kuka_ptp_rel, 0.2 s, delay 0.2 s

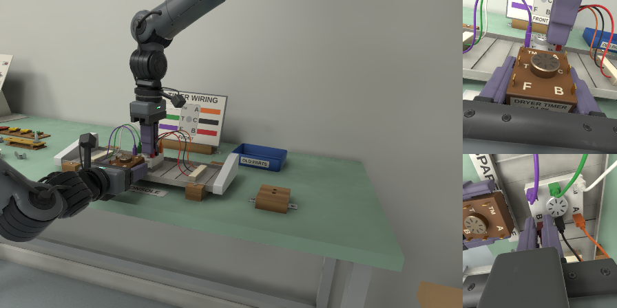R joints 72 7 -109 68 -64 -10 75, 479 -37 66, 0 0 -100, 98 -22 0, 11. L joints 11 6 -91 53 71 -3 -136, 421 -4 30, 97 -22 -7, -22 -97 0, 62. Torso joints 623. Base. Camera -301 -258 309, 95 1 -30, 3 -100 7

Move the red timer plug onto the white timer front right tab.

R: PTP_REL {A1 -0.26, A2 -0.03, A3 -0.08, A4 -0.06, A5 0.20, A6 -0.16, A7 -0.03}
R: GRIP(0.0)
L: PTP_REL {A1 -0.02, A2 0.08, A3 -0.04, A4 0.17, A5 0.04, A6 -0.05, A7 -0.08}
L: GRIP(52.0)
